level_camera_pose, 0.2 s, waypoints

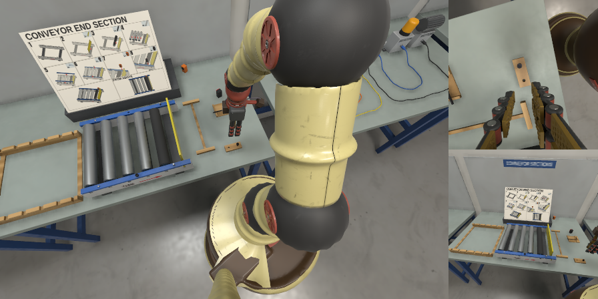R 39 732 454, -2 100 0, 9 0 -100, 26. Base. Camera 905, 0 90 44, 100 0 0
R510683363498600500509500400026 B500500500

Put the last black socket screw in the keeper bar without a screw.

R516703367500600500506500400026 B500499500
